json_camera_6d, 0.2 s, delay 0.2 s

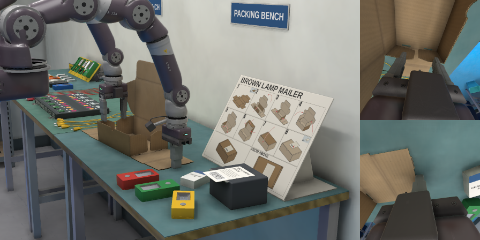R -12 138 1593, -1 97 24, 58 20 -79, 0. L -245 -14 1883, -2 97 25, -82 13 -56, 70. Base. Camera 546, 0 -97 -25
{"right": {"position": [-0.012, 0.138, 1.593], "rotation": [0.817, -0.132, 0.561, 0.576, 0.204, -0.792], "gripper": 0.000}, "left": {"position": [-0.245, -0.014, 1.883], "rotation": [0.577, 0.217, -0.787, -0.816, 0.133, -0.562], "gripper": 0.070}, "base": [0.000, 0.000, 0.000]}

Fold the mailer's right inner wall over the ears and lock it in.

{"right": {"position": [-0.013, 0.135, 1.595], "rotation": [0.815, -0.131, 0.565, 0.580, 0.210, -0.787], "gripper": 0.000}, "left": {"position": [-0.235, -0.006, 1.888], "rotation": [0.584, 0.205, -0.785, -0.811, 0.136, -0.569], "gripper": 0.052}, "base": [0.000, 0.000, 0.000]}
